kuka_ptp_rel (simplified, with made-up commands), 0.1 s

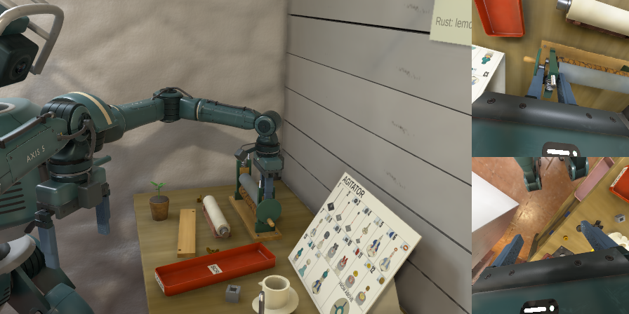R joints 105 27 -79 126 111 -96 102, 283 -58 276, 0 0 -100, 0 100 0, 110. L joints 71 89 -76 87 90 -85 38, 375 567 132, 0 0 -100, -64 77 0, 25. Torso joints 246. Base. Camera 809 -575 675, -40 86 -33, 91 42 1

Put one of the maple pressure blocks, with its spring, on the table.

L: GRIP(0.5)
